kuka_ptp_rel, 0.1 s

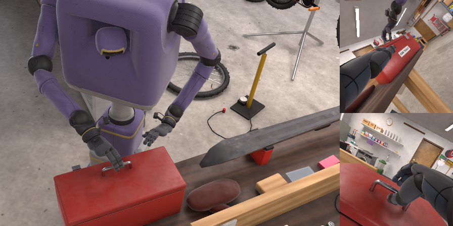R joints 46 1 -76 66 -148 11 -152, 472 181 1107, 15 58 -80, 59 60 54, 33, tips 17 16 106, 26 64 107, 7 64 107. L joints -41 19 -21 88 33 40 -23, 185 221 924, 66 -8 -74, -74 9 -67, 26, tips 51 -88 64, 26 -129 85, 7 -129 85. Torso joints 609. Camera 1260 523 2149, -72 -16 -67, -31 95 10

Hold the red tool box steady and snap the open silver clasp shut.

R: PTP_REL {A1 0.08, A2 -0.15, A3 -0.15, A4 -0.34, A5 0.11, A6 -0.21, A7 -0.01}
R: GRIP(25.3)
R: SET_thumb({thumb_x 0.0, thumb_y 1.5, thumb_z 0.0})
R: SET_index({index_x 0.0, index_y -1.7, index_z 0.0})
R: SET_middle({middle_x 0.0, middle_y -1.7, middle_z 0.0})
L: PTP_REL {A1 1.49, A2 -0.51, A3 -0.30, A4 -1.55, A5 -0.14, A6 -0.04, A7 0.24}
L: GRIP(25.5)
